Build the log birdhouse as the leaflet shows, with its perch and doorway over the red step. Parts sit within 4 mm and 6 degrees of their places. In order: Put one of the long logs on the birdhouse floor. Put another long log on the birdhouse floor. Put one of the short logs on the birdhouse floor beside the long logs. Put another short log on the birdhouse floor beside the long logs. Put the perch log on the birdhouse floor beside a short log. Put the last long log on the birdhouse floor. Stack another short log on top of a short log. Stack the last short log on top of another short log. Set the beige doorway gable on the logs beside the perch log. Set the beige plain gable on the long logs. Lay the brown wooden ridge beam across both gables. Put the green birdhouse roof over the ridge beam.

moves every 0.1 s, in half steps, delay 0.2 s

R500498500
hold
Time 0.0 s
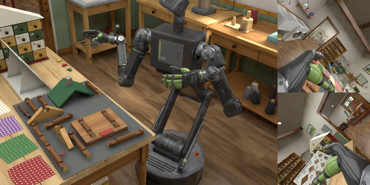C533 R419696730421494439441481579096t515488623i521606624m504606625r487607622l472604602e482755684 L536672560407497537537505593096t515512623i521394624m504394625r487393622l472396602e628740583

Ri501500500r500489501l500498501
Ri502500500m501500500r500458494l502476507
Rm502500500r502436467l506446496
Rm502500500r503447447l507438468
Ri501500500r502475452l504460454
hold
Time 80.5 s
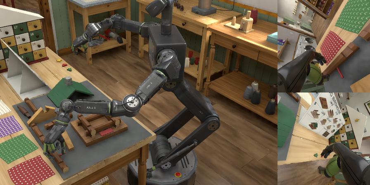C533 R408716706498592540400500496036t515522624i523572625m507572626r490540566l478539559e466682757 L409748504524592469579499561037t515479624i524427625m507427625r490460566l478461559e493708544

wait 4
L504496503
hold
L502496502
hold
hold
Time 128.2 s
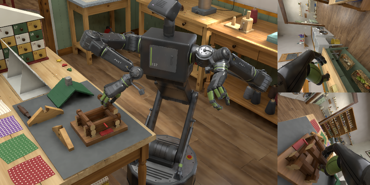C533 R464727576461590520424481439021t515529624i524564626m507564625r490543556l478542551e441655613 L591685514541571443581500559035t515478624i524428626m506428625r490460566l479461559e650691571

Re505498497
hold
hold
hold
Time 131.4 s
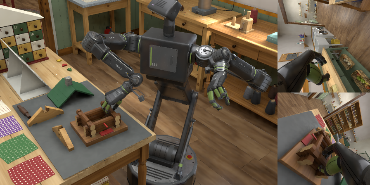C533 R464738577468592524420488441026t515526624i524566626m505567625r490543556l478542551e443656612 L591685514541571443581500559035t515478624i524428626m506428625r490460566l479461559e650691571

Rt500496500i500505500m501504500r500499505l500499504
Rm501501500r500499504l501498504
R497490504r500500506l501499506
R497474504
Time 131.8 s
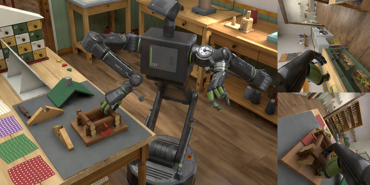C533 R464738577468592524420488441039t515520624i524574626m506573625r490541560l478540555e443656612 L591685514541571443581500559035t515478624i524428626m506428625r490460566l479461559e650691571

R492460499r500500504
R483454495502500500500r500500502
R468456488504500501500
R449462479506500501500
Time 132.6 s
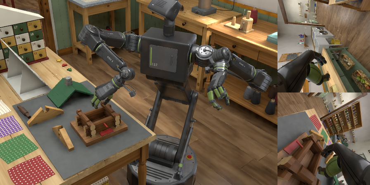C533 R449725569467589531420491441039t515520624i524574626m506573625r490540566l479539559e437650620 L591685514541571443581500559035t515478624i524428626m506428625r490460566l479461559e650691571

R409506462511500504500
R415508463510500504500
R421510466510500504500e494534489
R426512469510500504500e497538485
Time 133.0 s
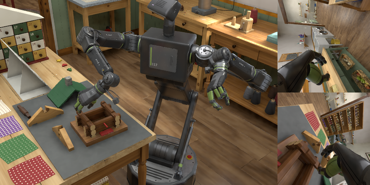C533 R429726560465585540420495441039t515520624i524574626m506573625r490540566l479539559e435655620 L591685514541571443581500559035t515478624i524428626m506428625r490460566l479461559e651691572

R432514472508498503500
R440514473508498503500e501538484
R447516476508500503500e503542482
R453518479506500503500
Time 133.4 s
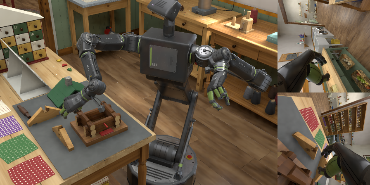C533 R414729553464581546420498440039t515520624i524574626m506573625r490540566l479539559e435663617 L591685514541571443581500559035t515478624i524428626m506428625r490460566l479461559e651691572

R458516483504498503500
R466516486504498501500
R475518492502500500500
R487522496
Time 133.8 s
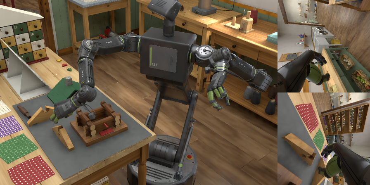C533 R405732549463578550420500440039t515520624i524574626m506573625r490540566l479539559e437669613 L591685514541571443581500559035t515478624i524428626m506428625r490460566l479461559e651691572

R492516499500500502500
R498506502
hold
hold
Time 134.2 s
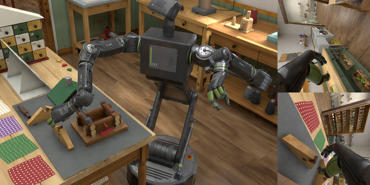C533 R403736548463578551420500440039t515520624i524574626m506573625r490540566l479539559e438672611 L591685514541571443581500559035t515478624i524428626m506428625r490460566l479461559e651691572

hold
hold
R501510504
R501524504500498500500
R501538504
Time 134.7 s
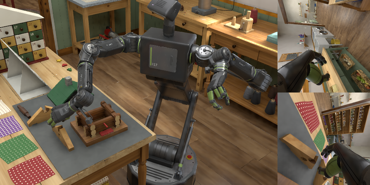C533 R403736548462578550420500440039t515520624i524574626m506573625r490540566l479539559e437673611 L591685514541571443581500559035t515478624i524428626m506428625r490460566l479461559e651691572

R499544504
R500536502
R500524502500500500500
R500512502
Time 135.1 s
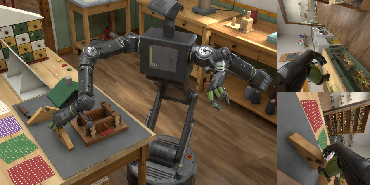C533 R403745548462578550420500440039t515520624i524574626m506573625r490540566l479539559e438678610 L591685514541571443581500559035t515478624i524428626m506428625r490460566l479461559e651691572

hold
hold
Rt500505500i500493499m500495500
R499498504
Rm500495500
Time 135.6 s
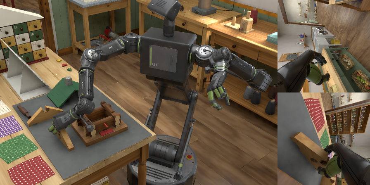C533 R403747548462578550420500440039t515520624i524574626m506573625r490540566l479539559e438679610 L591685514541571443581500559035t515478624i524428626m506428625r490460566l479461559e651691572

Rt500504500i499496500m500495500
Rt500503500i499496500m500495500
Rt500504500m500495500
Rt500501500i500501500m500495500
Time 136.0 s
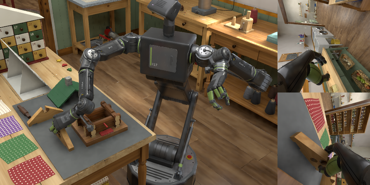C533 R403748548462578550420500440026t515526624i524566625m506567625r490540566l479539559e438679610 L591685514541571443581500559035t515478624i524428626m506428625r490460566l479461559e651691572

Rt501506499i500498500m500498499
Rt502519494i499492497m500492496r500500498l500501498
Rt503531488i498485495m499487493r500500497l500500497
R500496502t503532487i498485495m499485493l501500497
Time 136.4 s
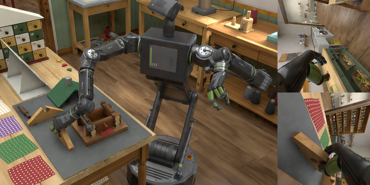C533 R403747548462578550420500440023t515527624i524565625m506564626r490540566l479539559e438679610 L591685514541571443581500559035t515478624i524428626m506428625r490460566l479461559e651691572

R500480502i498484495m499484493r500500497l501500497
R500462502r500500497
R502448502l500500498
R506440503500496500500r500500497l500500498
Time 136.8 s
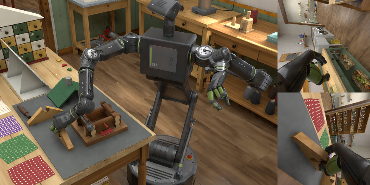C533 R403745548462578550420500440020t515529624i524564625m506564625r490540562l479539556e437677611 L591685514541571443581500559035t515478624i524428626m506428625r490460566l479461559e651691572

R511432506500490500500
R517426507500486500500r500501497l500501498
R527428507500478500500e487446530
R537436507500470498500
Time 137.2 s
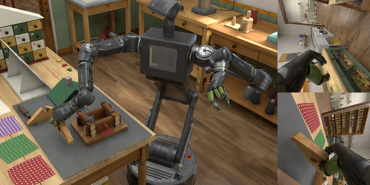C533 R405732548459578548423500436020t515529624i524564625m506564625r490540559l479539553e435668615 L591685514541571443581500559035t515478624i524428626m506428625r490460566l479461559e651691572

R541448507500466498500r499501498l500501499
R541460509500464500500
R541468509500464500500
R543474510500464500500
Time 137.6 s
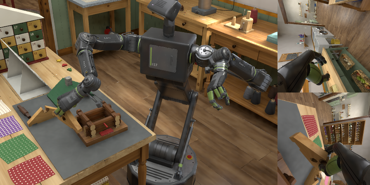C533 R413719549449578537441500420020t515529624i524564625m506564625r490541557l479541552e431659624 L591685514541571443581500559035t515478624i524428626m506428625r490460566l479461559e651691572

R543478510500464500500r500502499l500501499
R541482509500464498500
R541484509500464498500e488484532
R541486509500464498500
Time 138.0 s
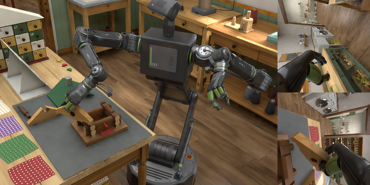C533 R422714550440577522465500406020t515529624i524564625m506564625r490543556l478542551e427655631 L591685514541571443581500559035t515478624i524428626m506428625r490460566l479461559e651691572

R541488509500464500500
R541490511500464500500
R539492511500466498500
R539492509500466498500
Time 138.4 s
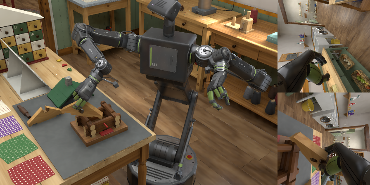C533 R431711551437577505493500400020t515529624i524564625m506564625r490543555l478542550e424654638 L591685514541571443581500559035t515478624i524428626m506428625r490460566l479461559e651691572

R537494509500466500500
R535496508498468500500
R531498508498470500500e492500521
R529500507500472500500
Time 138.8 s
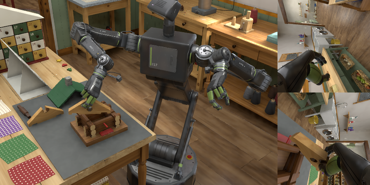C533 R440710553438577488519500402020t515529624i524564625m506564625r490543555l478542550e421655644 L591685514541571443581500559035t515478624i524428626m506428625r490460566l479461559e651691571

R527500509500474498500
R525502508500476498500
R523502506500480500500
R521504506500482500500
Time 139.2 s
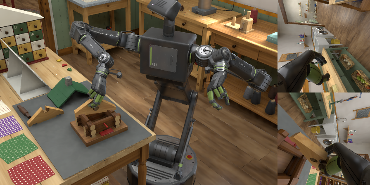C533 R447711553442578475539500408020t515529624i524564625m506564625r490543555l478542550e420655647 L591685514541571443581500559035t515478624i524428626m506428625r490460566l479461559e651691572

R517506505500484500500
R513508504500486498500
R509512506500490498500
R505516505500494500500
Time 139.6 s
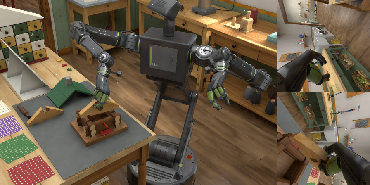C533 R451712554446577468551500414020t515529624i524564625m506564625r490543555l478542550e419657649 L591685514541571443581500559035t515478624i524428626m506428625r490460566l479461559e651691572

R504510503
R502502502
hold
hold
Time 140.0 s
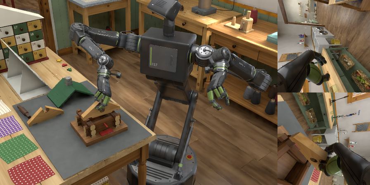C533 R452715554447578466555500416020t515529624i524564625m506564625r490543555l478542550e418658649 L591685514541571443581500559035t515478624i524428626m506428625r490460566l479461559e651691572

hold
R499518504503496494500
R501538504506496491500
R499538504
R499530504500498498500
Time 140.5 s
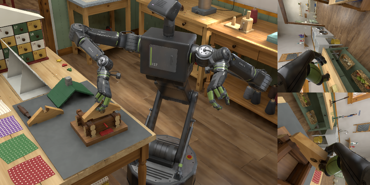C533 R453720554451580466556500417020t515529624i524564625m506564625r490543555l478542550e418660649 L591685514541571443581500559035t515478624i524428626m506428625r490460566l479461559e651691572

R500518502e501504496
R500510502
R500506502
R500506502
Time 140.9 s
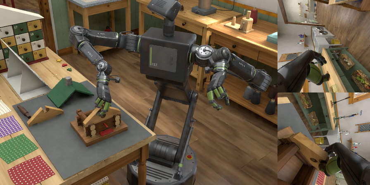C533 R453725554452581466557500418020t515529624i524564625m506564625r490543555l478542550e418662648 L591685514541571443581500559035t515478624i524428626m506428625r490460566l479461559e651691572

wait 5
R500502502t501516495i499492497m499492497
Rt500499500i500499500m500499500
Rt500498500i500502500m500502500
Rt500497500i500505500m500504500
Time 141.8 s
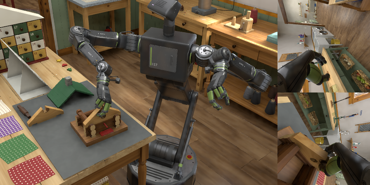C533 R453725554452581466557499418021t515528624i524564625m506564625r490543555l478542550e417663647 L591685514541571443581500559035t515478624i524428626m506428625r490460566l479461559e651691571

Rt500493500i500509500m500509500r500499502l500499501
Rt500492500i500508500m500508500r500496504l501498505
Rt500495500i500505500m500505500r500499505l500498504
Ri500501500r500499503l501498506
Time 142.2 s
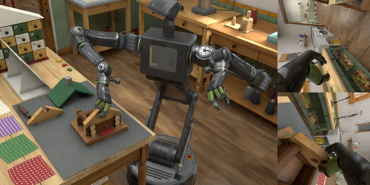C533 R453726554452581466557500418033t515523624i524571625m506570625r490543556l478541551e417663647 L591685514541571443581500559035t515478624i524428626m506428625r490460566l479461559e651691571

R500488502r500500506
R498472502l501499504
R492456499r500499505
R484448497r500500502
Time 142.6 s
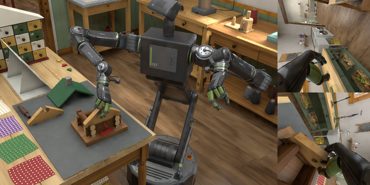C533 R453724554452581466557500418039t515520624i524573625m506573625r490541563l478539557e418662648 L591685514541571443581500559035t515478624i524428626m506428625r490460566l479461559e651691571

R470448499l500500501
R447454501
R428468506502498498500
R410482513e492502545
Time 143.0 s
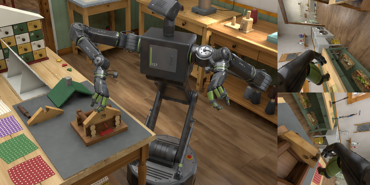C533 R447714553452581466557500418039t515520624i524573625m506573625r490540566l479539559e417658653 L591685514541571443581500559035t515478624i524428626m506428625r490460566l479461559e651691571

R401496519500500498500e489516549
R400506527500500498500e485538550
R401516531e486544546
R401520533502498498500
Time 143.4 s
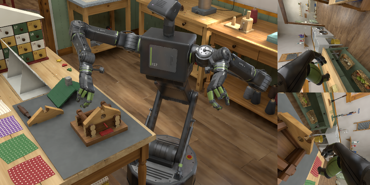C533 R428712556453582467557500418039t515520624i524573625m506573625r490540566l478539560e415662664 L591685514541571443581500559035t515478624i524428626m506428625r490460566l479461559e650691571

R404524536
R406528540
R411528541500500500500
R418530540502498498500
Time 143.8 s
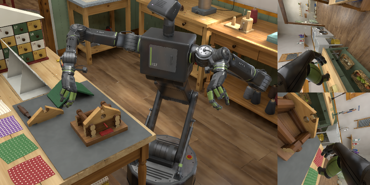C533 R406717563455583468558500419039t515520624i524573625m506573625r490540566l478539560e413670673 L591685514541571443581500559035t515478624i524428626m506428625r490460566l479461559e650691571

R424530541
R432530541e500514514
R440528538500500500500e500512512
R449524536e500512510
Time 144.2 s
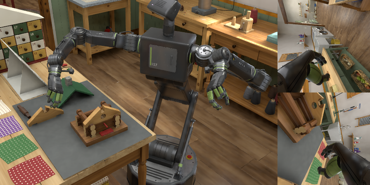C533 R388724571456584468559500419039t515520624i524573625m506573625r490540566l478539560e413675677 L590685514541571443581500559035t515478624i524428626m506428625r490460566l479461559e650691571

R455526537502500500500
R464524534
R472524532
R480524531500500498500
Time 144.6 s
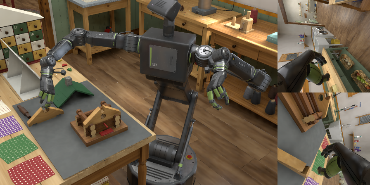C533 R377730579457584468559500419039t515520624i524573625m506573625r490540566l478539560e413678679 L590685514541571443581500559035t515478624i524428626m506428625r490460566l479461559e650691571

R487522526
R497520518
R502514511
hold
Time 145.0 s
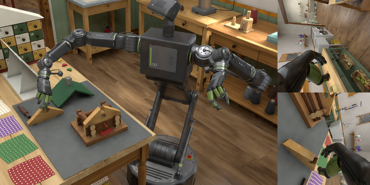C533 R373736585458585468559499420039t515520624i524573625m506573625r490540566l478539560e413680681 L590685514541571443581500559035t515478624i524428626m506428625r490460566l479461559e650691571

hold
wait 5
R504496501
hold
R502498500
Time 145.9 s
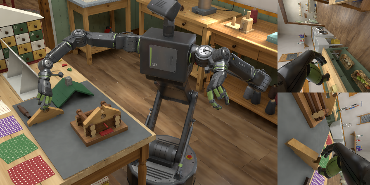C533 R373737585458585468559500419039t515520624i524573625m506573625r490540566l478539560e413680682 L590685514541571443581500559035t515478624i524428626m506428625r490460566l479461559e650691571

hold
hold
R502508500500498500500
R502522498502496500500
R502534498
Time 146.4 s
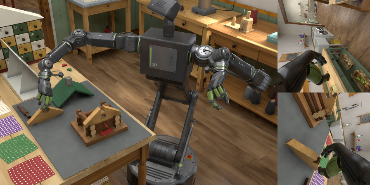C533 R373738585458585468559499420039t515520624i524573625m506573625r490540566l478539560e413680681 L590685514541571443581500559035t515478624i524428626m506428625r490460566l479461559e650691571

R502540500
R502534502
R502522502
R502510502
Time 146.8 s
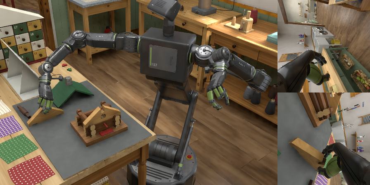C533 R373746585458585468561500421039t515520624i524573625m506573625r490540566l478539560e413682679 L590685514541571443581500559035t515478624i524428626m506428625r490460566l479461559e650691571

hold
hold
hold
Rt500504500i500496500m500496500
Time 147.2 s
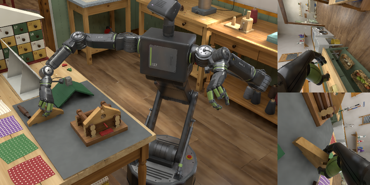C533 R373748585458585468561500421039t515520624i524573625m506573625r490540566l478539560e413683679 L590685514541571443581500559035t515478624i524428626m506428625r490460566l479461559e650691571

hold
Ri500496500m500496500
Rt500503500i500496500m500495500
Rt500503500i500496500
Ri500496500m500496500
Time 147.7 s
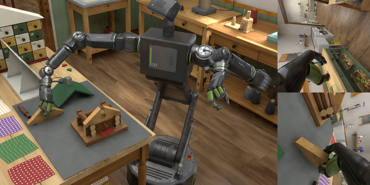C533 R373748585458585468561500421030t515524624i524569625m506569625r490540566l478539560e413683679 L590685514541571443581500559035t515478624i524428626m506428625r490460566l479461559e650691571

Rt500503500i500496500m500495500
Rt500503500i500495500
Rt500499500i499500500m501500500
Rt501512498i499495499m500496498r500500499l501501499
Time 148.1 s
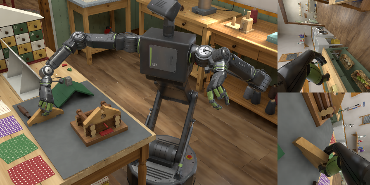C533 R374748585458585468561500421024t515526624i524564625m506564626r490540566l478539560e413683679 L591685514541571443581500559035t515478624i524428626m506428625r490460566l479461559e650691571

Rt502524492i498490496m499490495r500500497l501500497
Rt504533487i498484494m499485493
R500488498t504530488m499485493r500500497l501500497
R501470496t504531488i498482494m499483493r500500497l501501497
R503452492t503530488e502484500
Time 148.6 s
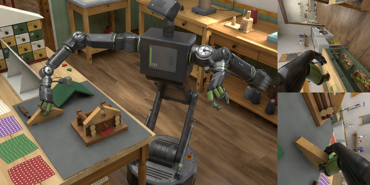C533 R373748585458585468561500421020t515529624i523564625m506564625r490540563l479539557e413682679 L590685514541571443581500559035t515478624i524428626m506428625r490460566l479461559e650691571

R508442487r500500497l500500498e500480498
R522438478t503531487i498483494r500500497l500500498e500482498
R541440473500502498500e502484502
R560438470e503480507
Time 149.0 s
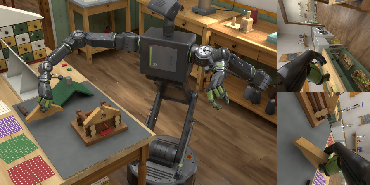C533 R374738583458585468561500420020t515528624i523563625m506563625r490540560l479540554e413679679 L590685514541571443581500559035t515478624i524428626m506428625r490460566l479461559e651691571

R578442471498504500500r500501498l500501498e502484511
R592448476e504482513
R601454481500502500500e503484509
R602458484500502500500r499501499l500501499
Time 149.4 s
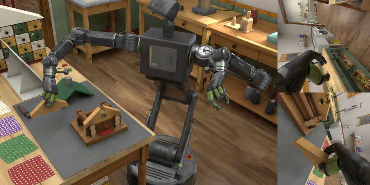C533 R388726576458585469559500419020t515529624i524564625m506563625r490541558l479540552e413675681 L590685514541571443581500559035t515478624i524428626m506428625r490460566l479461559e650691571

R602464487500504500500
R597470493
R590476498500502498500r500502499
R583480500
